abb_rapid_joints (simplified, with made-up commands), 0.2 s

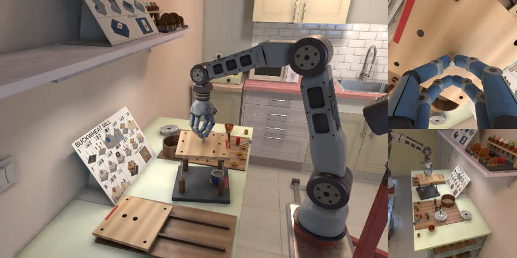R joints 19 13 99 0 68 -66, 765 -160 255, 0 0 -100, 68 73 0, 3, tips 18 -9 146, 18 10 146, -18 4 145, -18 -5 145. Torso joints 388. Base. Camera 550 812 746, 22 -88 -43, -97 -25 1
MoveAbsJ [18.6,13.3,98.9,0.0,67.7,-65.5], v10, fine, tool0;
g_MoveTo 2.7;
Set_thumb [18.0,-8.9,146.0];
Set_index [18.4,9.7,145.6];
Set_middle [-18.4,4.3,145.1];
Set_ring [-18.4,-4.5,145.1];
Set_torso [388.0];
Set_base [0.0,0.0,0.0];

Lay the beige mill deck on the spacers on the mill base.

MoveAbsJ [18.6,13.5,98.7,0.0,67.9,-65.3], v10, fine, tool0;
g_MoveTo 0.0;
Set_thumb [18.2,24.4,123.4];
Set_index [18.4,-35.8,110.0];
Set_middle [-18.4,-37.2,109.3];
Set_ring [-18.4,36.3,109.8];
